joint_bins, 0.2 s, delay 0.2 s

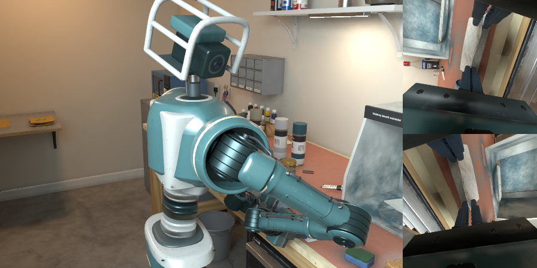R joints 59 24 -122 121 -20 -97 26, 374 -55 22, 89 10 -44, 45 0 89, 8. L joints 56 23 -119 121 -20 -97 24, 372 44 21, 89 -10 -45, -46 -1 -89, 2. Torso joints 501. Base. Camera -279 -980 668, 31 91 -28, 95 -32 -1

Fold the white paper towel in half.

128 128 128 129 128 127 127 27 128 128 128 129 128 127 127 27 128 128 128 128
